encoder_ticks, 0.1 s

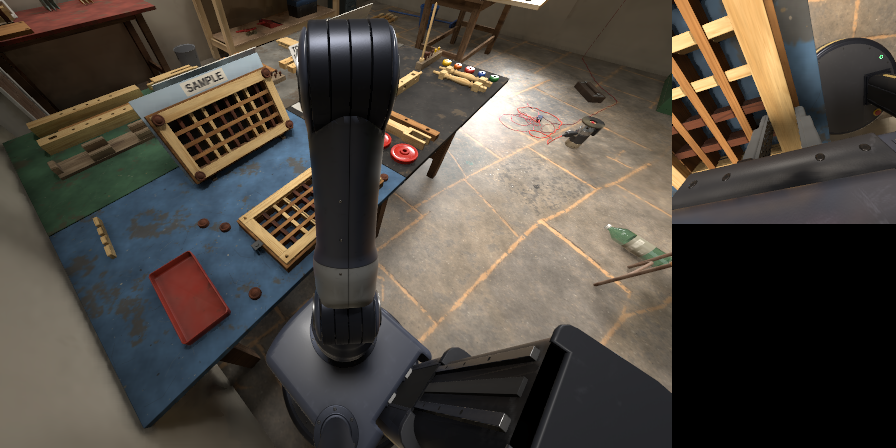R joints 43 28 110 0 42 -135, 311 -236 46, 0 0 -100, -100 -3 0, 32. Torso joints 410. Base. Head -46 56. Camera -10 101 664, 39 -41 -83, -72 -69 0
2540,2366,3305,2048,2521,514,32,410,0,0,2048,1520,2681

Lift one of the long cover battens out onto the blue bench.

2542,2357,3302,2048,2533,512,18,410,0,0,2048,1520,2681
